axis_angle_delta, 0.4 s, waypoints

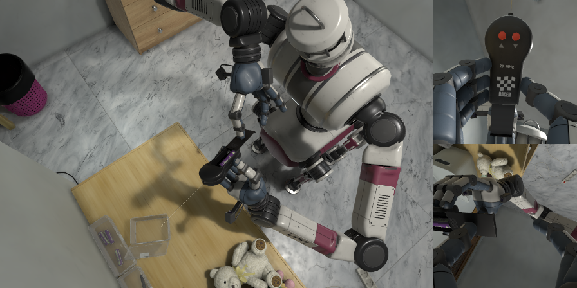R 537 51 371, 30 62 -72, -89 -10 -45, 71, tips 0 -45 145, 23 102 129, 0 43 147, -23 102 129. L 637 90 375, 18 -52 84, -35 76 55, 32, tips 0 26 145, 23 -24 147, 0 -24 147, -23 -24 146. Camera 781 244 973, -23 -31 -92, -81 59 0

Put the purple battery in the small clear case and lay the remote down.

right position: 0.4 -1.6 2.6; rotation: -0.34 0.79 0.51 11.6; gripper: 4.8; thumb: 0.0 1.1 0.0; index: 0.0 0.0 0.0; middle: 0.0 -0.9 0.0; ring: 0.0 0.0 0.0
left position: 0.0 0.0 0.1; rotation: -0.40 0.76 0.51 0.4; gripper: 1.8; thumb: 0.0 -3.2 -1.5; index: 0.0 1.9 -0.6; middle: 0.0 1.8 -0.6; ring: 0.0 1.8 -0.6
